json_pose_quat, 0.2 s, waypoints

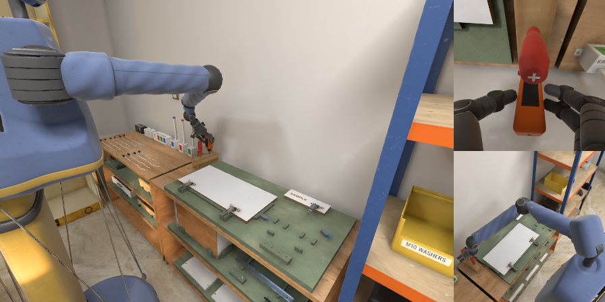R 854 299 170, 55 11 -83, -20 98 0, 47, tips 0 -34 164, 15 36 169, -15 35 168. Base. Camera 133 -1008 751, 51 76 -40, 83 -56 -1
{"arm": {"position": [0.854, 0.299, 0.170], "rotation": [0.292, -0.097, 0.951, 0.030], "gripper": 0.047, "thumb": [0.000, -0.034, 0.164], "index": [0.015, 0.036, 0.169], "middle": [-0.015, 0.035, 0.168]}, "base": [0.000, 0.000, 0.000]}

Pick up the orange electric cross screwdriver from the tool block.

{"arm": {"position": [0.861, 0.301, 0.155], "rotation": [0.291, -0.096, 0.952, 0.030], "gripper": 0.038, "thumb": [0.000, -0.040, 0.164], "index": [0.015, 0.037, 0.164], "middle": [-0.015, 0.037, 0.163]}}
